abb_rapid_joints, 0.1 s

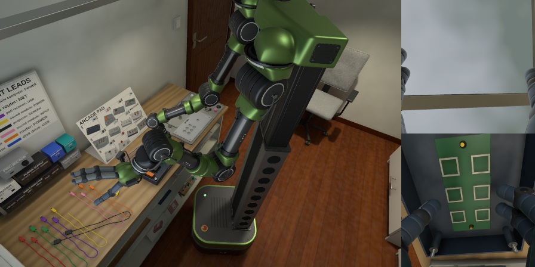R joints -12 14 55 24 -101 36, 443 -97 51, 0 0 -100, 90 -44 0, 61, tips 0 -40 146, 12 39 147, -12 38 147. L joints 29 8 132 0 -98 0, 565 488 564, 87 48 -13, -11 -6 -99, 126, tips 0 75 145, 12 -74 147, -12 -74 147. Torso joints 825. Base. Camera 277 833 1184, -3 -70 -72, -100 -3 7
T_ROB_R: MoveAbsJ [-12.4,14.0,55.2,23.8,-101.3,36.1], vmax, fine, tool0;
T_ROB_R: g_MoveTo 61.1;
T_ROB_R: Set_thumb [0.0,-39.7,145.6];
T_ROB_R: Set_index [11.5,38.7,146.8];
T_ROB_R: Set_middle [-11.5,38.4,146.7];
T_ROB_L: MoveAbsJ [29.0,8.5,132.5,0.2,-98.0,-0.3], vmax, fine, tool0;
T_ROB_L: g_MoveTo 126.1;
T_ROB_L: Set_thumb [0.0,75.2,145.4];
T_ROB_L: Set_index [11.5,-74.1,146.5];
T_ROB_L: Set_middle [-11.5,-74.1,146.5];
Set_torso [824.8];
Set_base [0.0,0.0,0.0];

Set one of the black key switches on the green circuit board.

T_ROB_R: MoveAbsJ [-10.2,10.3,64.7,25.8,-105.5,41.1], vmax, fine, tool0;
T_ROB_R: g_MoveTo 38.5;
T_ROB_R: Set_thumb [0.0,-27.3,145.6];
T_ROB_R: Set_index [11.5,26.2,146.8];
T_ROB_R: Set_middle [-11.5,25.9,146.7];
